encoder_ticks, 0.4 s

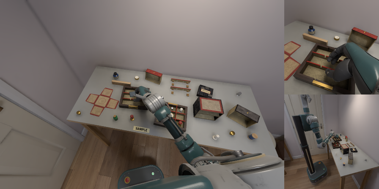R joints 2 16 -21 111 5 -58 56, 520 -56 49, 22 46 -86, 94 -32 7, 19, tips 15 30 124, 24 64 125, 7 64 125, -10 40 66, -22 39 59. Torso joints 776. Base. Camera 122 -17 666, 55 -11 -83, -20 -98 0
2069,2233,1814,3313,2106,1392,2682,19,15,30,124,24,64,125,7,64,125,-10,40,66,-22,39,59,776,0,0,2048

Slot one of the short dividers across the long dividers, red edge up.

2089,2333,1883,3372,2227,1320,2661,19,15,30,124,24,63,125,7,64,125,-10,40,65,-21,39,59,777,0,0,2048
